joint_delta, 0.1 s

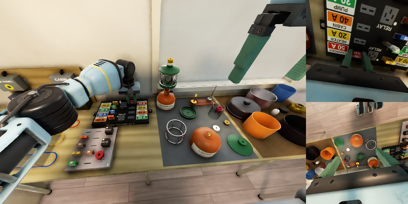R joints 8 135 60 110 -41 98 -124, 365 -231 363, 0 0 -100, 0 100 0, 110. L joints 118 3 -92 38 91 -87 35, 669 80 39, -1 -1 -100, 1 100 -1, 28. Torso joints 366. Base. Camera 211 -7 453, 73 -6 -68, -8 -100 0

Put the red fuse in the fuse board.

R500500500501500500500500 L501502501504500499501511 B500500500
